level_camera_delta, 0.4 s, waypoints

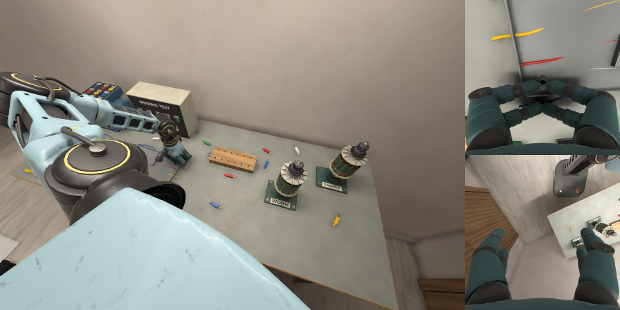R 436 56 -169, 0 100 0, -74 0 67, 112, tips 19 -66 131, 19 66 131, -19 66 131, -19 -66 131. L -242 645 435, 0 100 0, -89 0 46, 8, tips 19 13 108, 19 -12 108, -19 -7 108, -19 7 108. Base. Head 42 54. Camera 646, 0 81 59, 100 0 0

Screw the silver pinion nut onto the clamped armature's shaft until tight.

R500500500500500500500 L501493500500500500498t500500500i500501500m500502499r500498499 B500500500 E499500
